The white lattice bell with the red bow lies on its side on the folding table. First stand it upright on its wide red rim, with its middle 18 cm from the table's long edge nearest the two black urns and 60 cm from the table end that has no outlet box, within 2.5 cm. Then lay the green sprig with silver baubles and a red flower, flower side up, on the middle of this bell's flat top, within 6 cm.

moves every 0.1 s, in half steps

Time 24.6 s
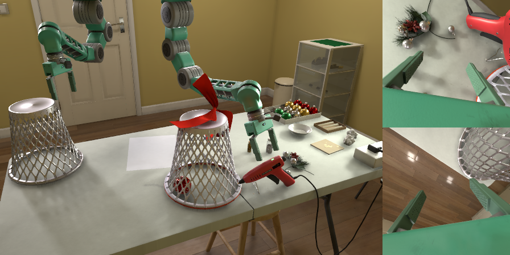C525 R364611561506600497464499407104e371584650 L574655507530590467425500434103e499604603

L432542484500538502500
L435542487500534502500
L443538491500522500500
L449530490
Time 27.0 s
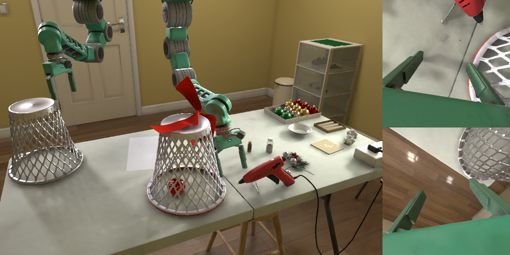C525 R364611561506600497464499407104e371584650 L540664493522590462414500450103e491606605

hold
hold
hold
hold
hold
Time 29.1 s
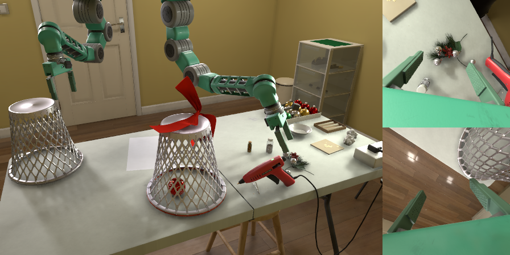C525 R364611561506600497464499407104e371584650 L597648516543588481460500408103e507600598

L502500500
L498500500
hold
L507514497
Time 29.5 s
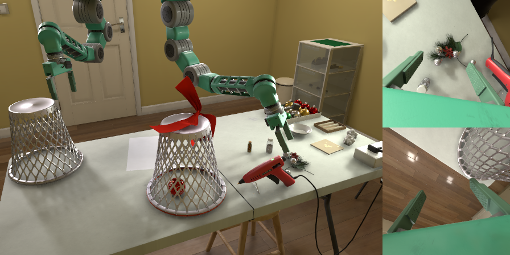C525 R364611561506600497464499407104e371584650 L597648516543588481460500408103e507600598

L516536491500502500500
L527558488500504500500
L532568485
L530562486500502500465
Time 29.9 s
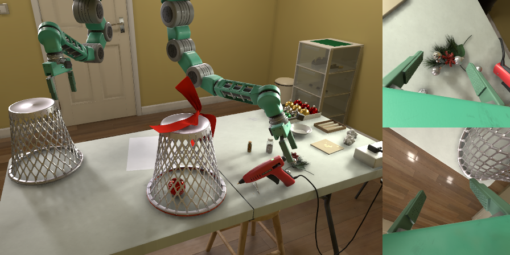C525 R364611561506600497464499407104e371584650 L602659513542589481459500409103e510599595

L523548489
L516530491
hold
hold
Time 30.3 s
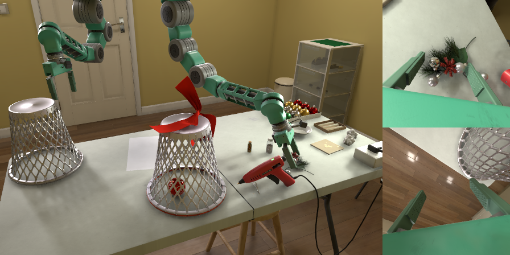C525 R364611561506600497464499407104e371584650 L605664512542588481459500409090e513598592

hold
hold
hold
hold
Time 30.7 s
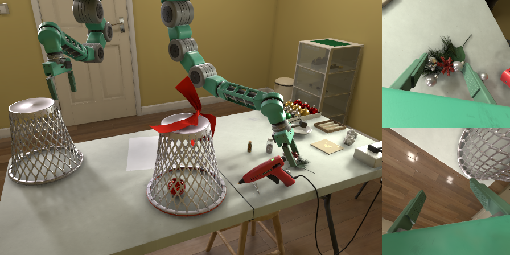C525 R364611561506600497464499407104e371584650 L605664512542588481459500409080e513598592

hold
L500498500
L498478500
L498454500
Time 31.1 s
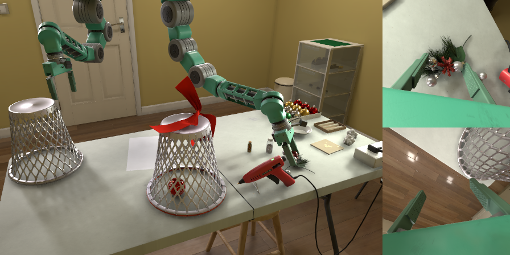C525 R364611561506600497464499407104e371584650 L605662512542588481459500409077e513598592

L495420497
L489398495
L481386492500502500500
L474386488500504500500
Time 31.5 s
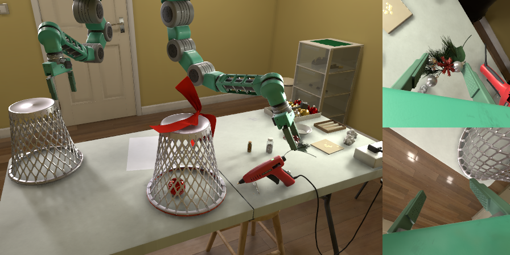C525 R364611561506600497464499407104e371584650 L602642511543588480458500409077e512597593

L467388484500504500500
L459390482500504500500
L453394481502504500500
L446396477502504500500
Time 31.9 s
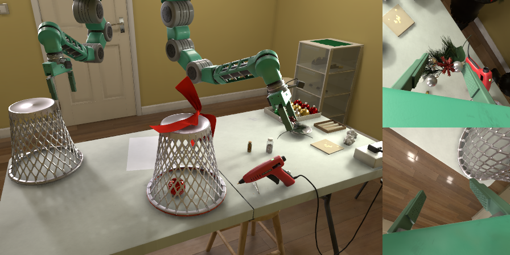C525 R364611561506600497464499407104e371584650 L594621508542588479455500411077e510593592

L440400474500504500500
L434404473500504500500
L431410472502506502500
L427412469
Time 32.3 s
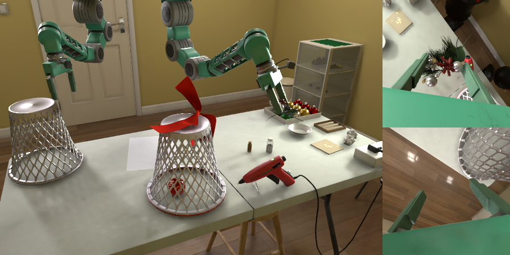C525 R364611561506600497464499407104e371584650 L581602502541588478452500412077e508589588

L424416466500504500500
L418422465500504500500
L413430466500504500500
L410432463500504500500
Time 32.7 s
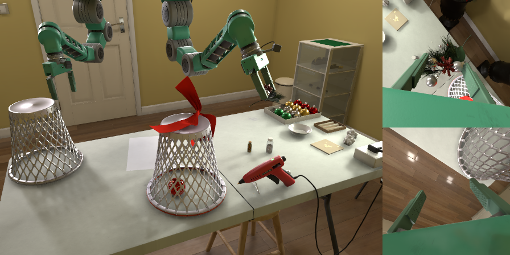C525 R364611561506600497464499407104e371584650 L565587496541588476450500413077e505583583

L406438462500504500500
L404442462500504502500
L403448459500504502500
L401454459500506500500
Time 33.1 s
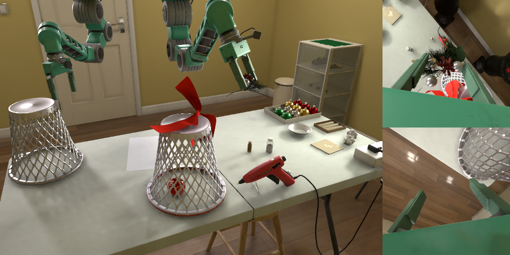C525 R364611561506600497464499407104e371584650 L546576488540588475448500415077e499577578

L397462458
L395468458500504500500
L393474455500504500500
L393482455500506500500
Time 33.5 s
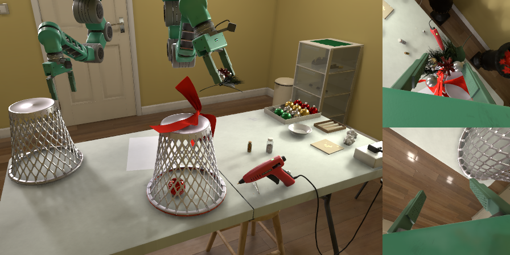C525 R364611561506600497464499407104e371584650 L526570479540588474445500416077e492571572

L391496455
L393508457500504502500
L399522458500504502500
L410534463
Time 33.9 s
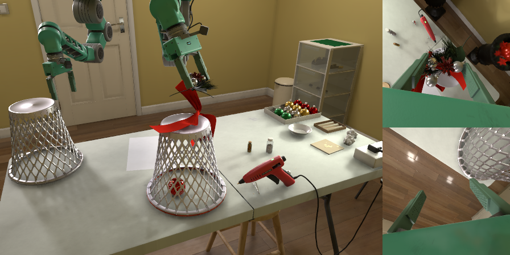C525 R364611561506600497464499407104e371584650 L505572471539588473443500418077e484569567

L427546471500502500500
L447548480500502500500
L472534489
L489514495
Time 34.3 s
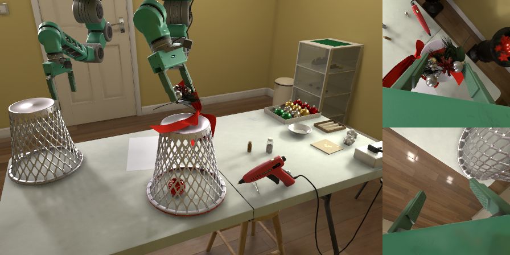C525 R364611561506600497464499407104e371584650 L496580467539588473442500418077e479571566

hold
hold
hold
L502522500
L502544500
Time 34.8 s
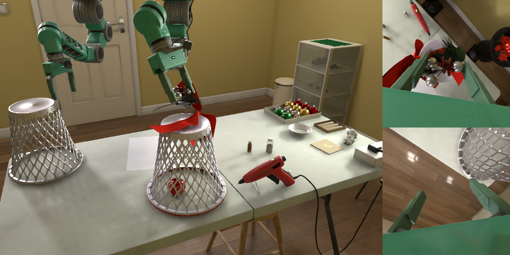C525 R364611561506600497464499407104e371584650 L496582467538588473442500418077e479572566

L500564500
L500564500
L500560500
L500552500
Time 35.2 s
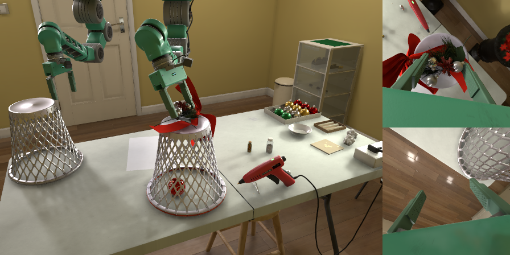C525 R364611561506600497464499407104e371584650 L496594467538588473442500418077e479579569

L500538500
L500526500
L500512500
hold
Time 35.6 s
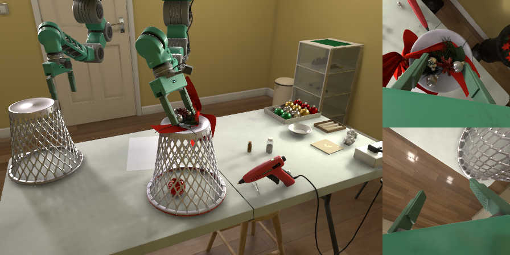C525 R364611561506600497464499407104e371584650 L496599467539588473442500418077e480582571

hold
hold
hold
L500500500500500500524
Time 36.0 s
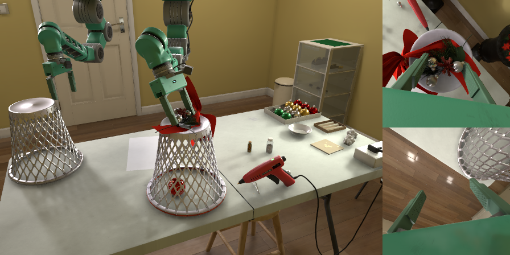C525 R364611561506600497464499407104e371584650 L496599467538588473442500418077e480582571

hold
hold
hold
hold
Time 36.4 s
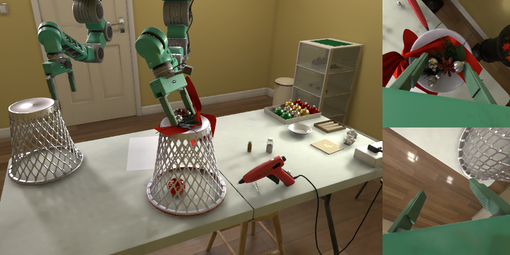C525 R364611561506600497464499407104e371584650 L496599467538588473442500418083e480582571

hold
hold
hold
L500496500
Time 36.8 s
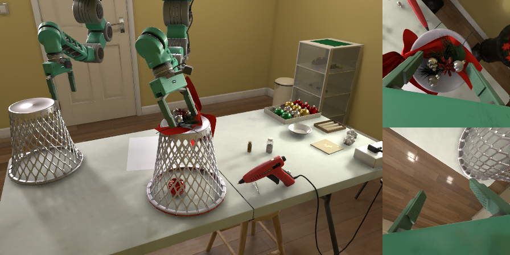C525 R364611561506600497464499407104e371584650 L496599467538588473442500418101e480582571

L500478500
L498454502
L488422508
L478404515
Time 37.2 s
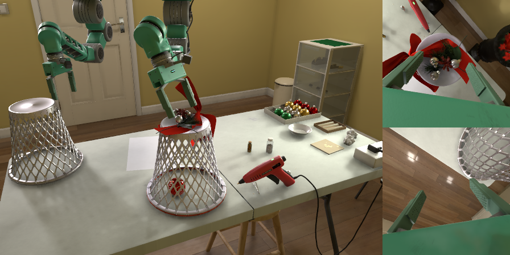C525 R364611561506600497464499407104e371584650 L495588468538588473442500418101e479578569

L461398526
L449408536
L434424546
L426440553
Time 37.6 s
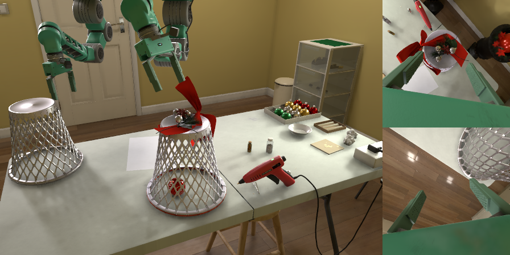C525 R364611561506600497464499407104e371584650 L484571476538588472442499418101e475569570

L427460551
L436474545
L459488528
L483496512
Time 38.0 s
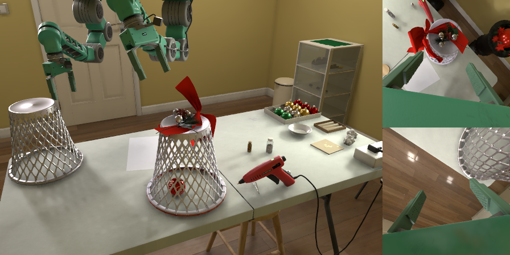C525 R364611561506600497464499407104e371584650 L473567483539588472442500418101e471565575

hold
hold
hold
hold
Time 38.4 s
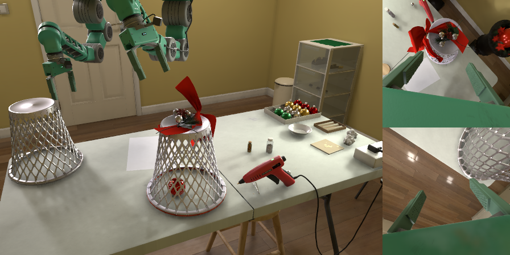C525 R364611561506600497464499407104e371584650 L473567483538588473442500418101e471565575

hold
hold
hold
hold
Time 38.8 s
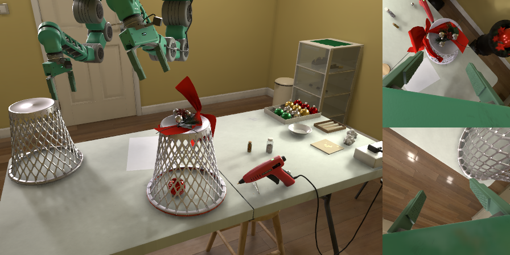C525 R364611561506600497464499407104e371584650 L473567483538588473442500418101e471565575

done
